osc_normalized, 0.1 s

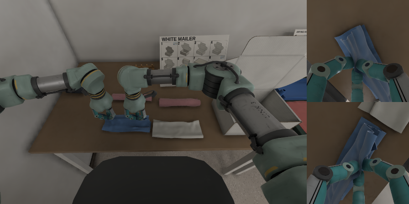R 461 79 91, 2 0 -100, -100 9 -2, 5, tips 0 -6 145, 10 8 147, -11 8 148. L 463 218 91, 1 0 -100, 100 0 1, 5, tips 0 6 145, 10 -8 147, -10 -7 147. Base. Head 0 50. Camera 104 2 624, 64 0 -77, 0 -100 0

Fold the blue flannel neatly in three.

[0.028, 0.007, 0.079, -0.001, -0.013, 0.018, 1.00, 0.000, 0.000, 0.000, 0.000, 0.000, 0.000, 0.000, 0.000, 0.000, 0.026, -0.001, 0.084, -0.002, -0.023, 0.003, 1.00, 0.000, 0.000, 0.000, 0.000, 0.000, 0.000, 0.000, 0.000, 0.000, 0.000, 0.000, 0.000, 0.000, 0.000]
